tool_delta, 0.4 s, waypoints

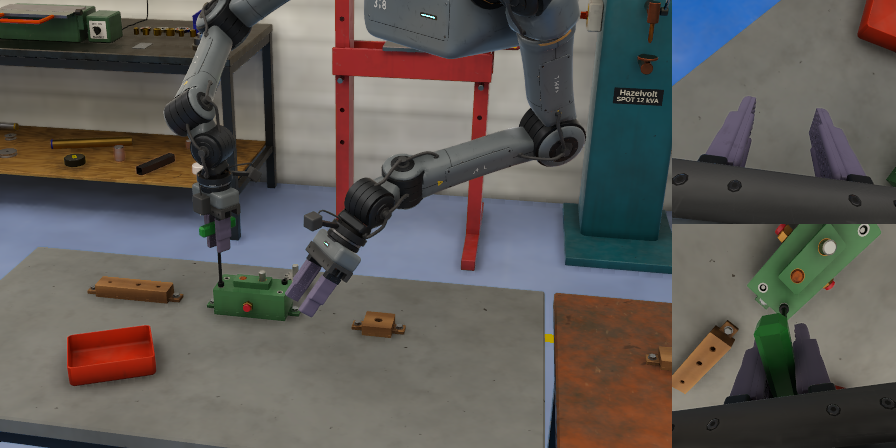R -242 812 1714, 0 100 0, 69 0 -72, 22. L -64 792 1435, -57 78 -26, -42 0 91, 52. Base. Camera 971, 0 41 91, 100 0 0

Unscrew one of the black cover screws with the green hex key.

R500500499500500400479 L500500500500500500500 B500500500
